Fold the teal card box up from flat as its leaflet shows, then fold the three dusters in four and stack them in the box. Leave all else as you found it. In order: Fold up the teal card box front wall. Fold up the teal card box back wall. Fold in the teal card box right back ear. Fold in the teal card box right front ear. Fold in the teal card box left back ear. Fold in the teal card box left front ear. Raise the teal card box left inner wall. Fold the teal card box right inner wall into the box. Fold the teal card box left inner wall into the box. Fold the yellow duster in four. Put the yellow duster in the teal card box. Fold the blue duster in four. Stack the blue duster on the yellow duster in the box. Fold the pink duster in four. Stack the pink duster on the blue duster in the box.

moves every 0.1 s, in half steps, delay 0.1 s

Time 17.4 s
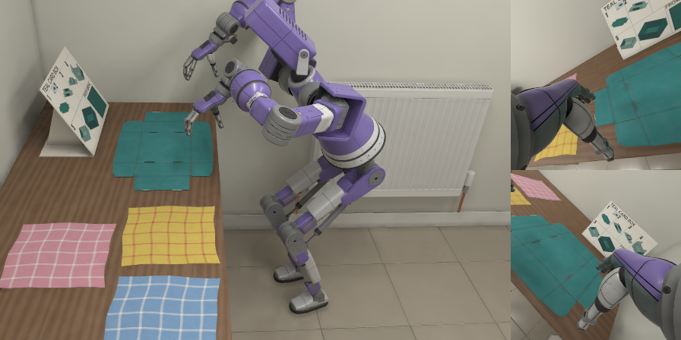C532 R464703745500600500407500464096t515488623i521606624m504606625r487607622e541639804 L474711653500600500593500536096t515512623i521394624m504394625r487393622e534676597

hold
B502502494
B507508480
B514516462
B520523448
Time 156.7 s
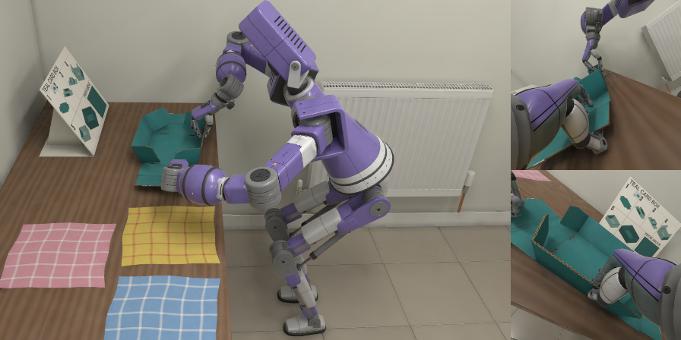C532 R468742696498600500400498494000t516535624i520547624m505547623r488546621e498681773 L458751631498590543505543410027t516482606i516424607m506457574r490460566e522705559

L498462509498508499500
L499460512496506499500
L498460516494502501500
L497458518494500501500t499501500e490472503
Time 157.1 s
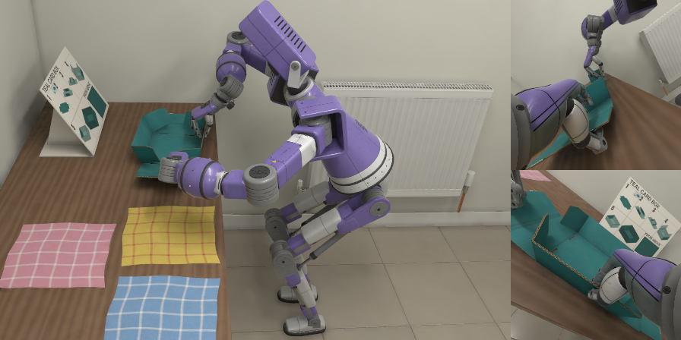C532 R468742696498600500400498494000t516535624i520547624m505547623r488546621e498681773 L458745632500591542501542409027t516482606i516424607m506457574r490460566e520703560

L497460520496500499500
L496462522496500499500
L496464525496500499500
L497464528494500501500
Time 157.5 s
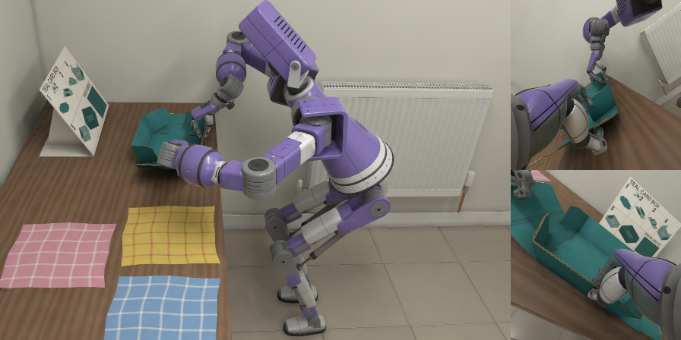C532 R468742696498600500400498494000t516535624i520547624m505547623r488546621e498681773 L457736637500592539501539408028t516483607i516424607m506457574r490460566e518697561

L498466529493500500500
L497468530493500500500
L496472532493500500500
L495478526494500501500e486476512
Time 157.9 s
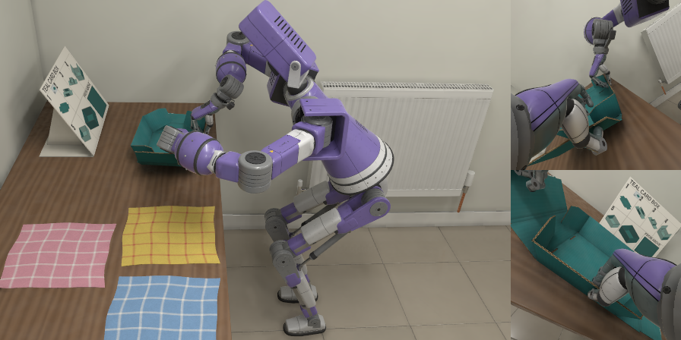C532 R468742696498600500400498494000t516535624i520547624m505547623r488546621e498681773 L457729643500594534501534406028t516483607i516424607m506457574r490460566e514693563

L496484519496500499500t501499500
L499492512
hold
L500500500
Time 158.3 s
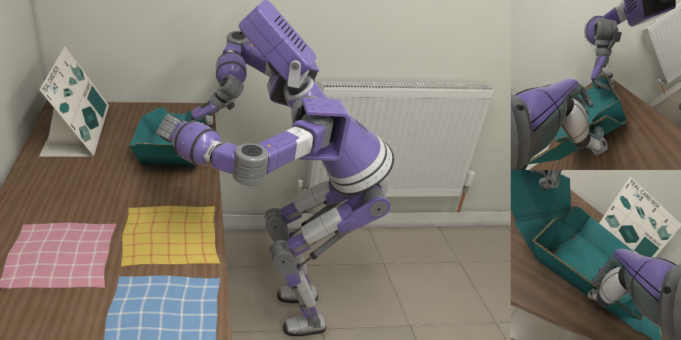C532 R468742696498600500400498494000t516535624i520547624m505547623r488546621e497681773 L456726646500595532501532405028t516483607i516424607m506457574r490460566e512690565

hold
Rt503530487r500499499 L499500502
L500496507499500502500
L498492516496500502500
L496486525494500501500
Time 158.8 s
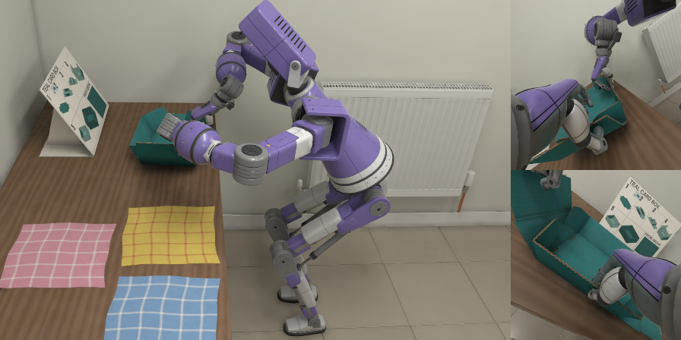C532 R468742696498600500400498494000t516535624i520547624m505547623r487546621e498681773 L456725647500595531501531405028t516483607i516424607m506457574r490460566e512690565

L496484532493502500500
L496484535493500500500t499499499
L496486539492500501500
L496488539492500501500
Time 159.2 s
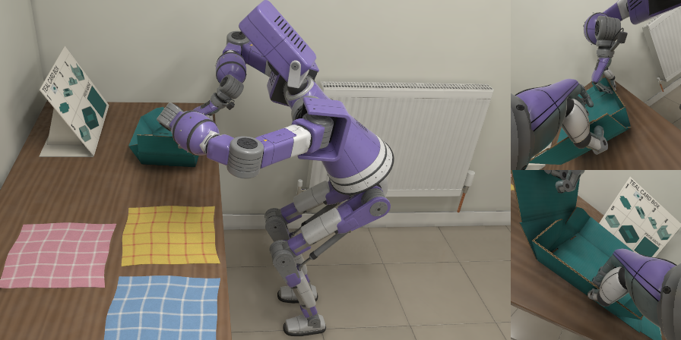C532 R468742696498600500400498494000t516535624i520547624m505547623r487546621e497681773 L456722654500597525501525403027t517482606i516424607m506457574r490460566e507686570

L494488541493500500500e480472527
L496490539493500500500e477476530
L496494542492500501500t499500500e476482532
L496498542493500500500e480482530
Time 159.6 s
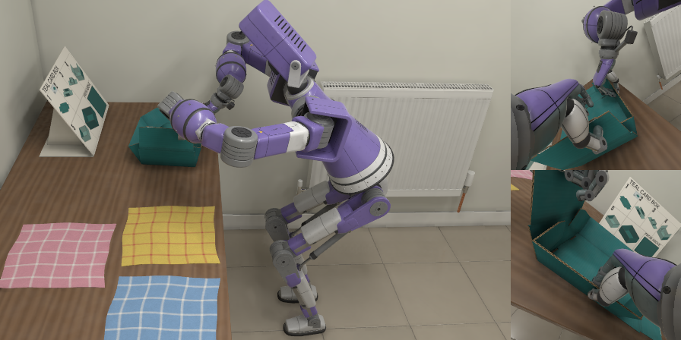C532 R468742696498600500400498494000t516535624i520547624m505547623r487546621e497681773 L455720661500598521501521402027t516482606i516424607m506457574r490460566e504682575

L496500539494500501500
L496502539494500501500
Rm500497499r501500500 L496504539494500501500
L496504532496500499500t500501500
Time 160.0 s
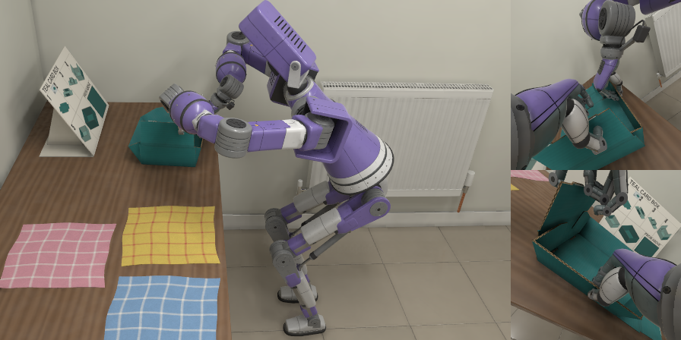C532 R468742696498600500400498494000t516535624i520547624m505547623r488546621e497681773 L454720671499599516500516401027t516482606i516424607m506457574r490460566e498679583

L498504523497500500500
hold
L498502506
hold
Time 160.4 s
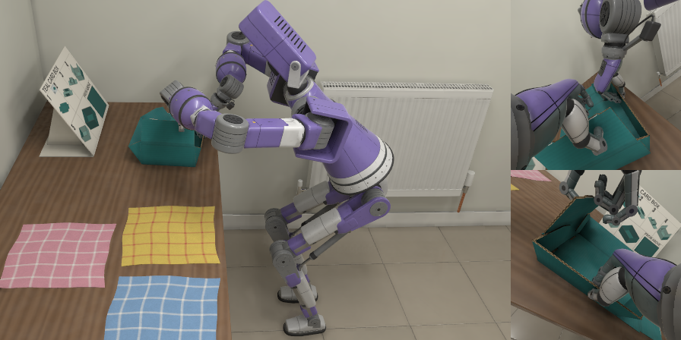C532 R468742696498600500400498494000t515535624i520548624m504548624r488547621e497681773 L454721673499599514500514401028t516483607i516424607m506457574r490460566e497678585

Lt500499499
hold
hold
hold
